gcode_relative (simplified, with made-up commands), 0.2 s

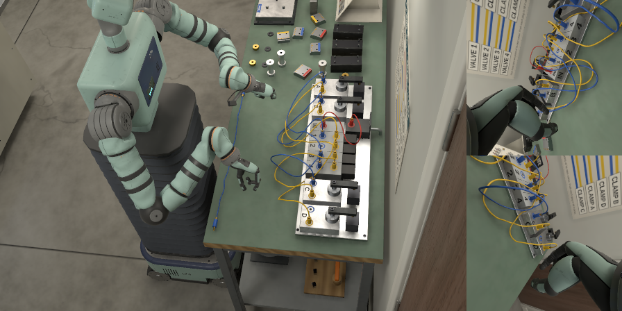R 392 -229 145, 1 -45 -89, 100 6 -2, 11, tips 12 23 104, 13 56 105, 5 36 62. L 399 154 145, 2 44 -90, -100 4 0, 11, tips 13 -23 104, 13 -56 105, 5 -36 62. Base. Camera 687 -1132 1615, -20 56 -80, 98 16 -13

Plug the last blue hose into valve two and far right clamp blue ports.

T1 G91 G1 X-28.9 Y-13.3 Z-12.1 A-4.4 B-0.6 C-0.7 S11.0
T2 G91 G1 X-31.0 Y32.2 Z-11.7 A4.1 B-0.2 C0.2 S10.5
